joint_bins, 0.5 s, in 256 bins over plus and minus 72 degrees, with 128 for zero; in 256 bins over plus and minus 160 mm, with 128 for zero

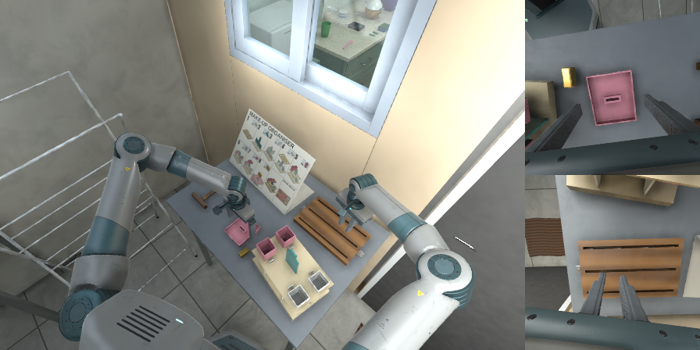R joints 104 32 -118 81 105 -72 75, 703 -239 119, 1 0 -100, 52 86 0, 27. L joints 104 29 -124 109 94 -61 54, 566 149 56, 0 0 -100, 36 93 0, 126. Torso joints 736. Base. Camera 111 -179 1088, 55 27 -79, 43 -90 -2

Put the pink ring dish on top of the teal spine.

128 128 128 128 128 128 128 55 122 127 127 126 122 131 130 250 128 128 128 128
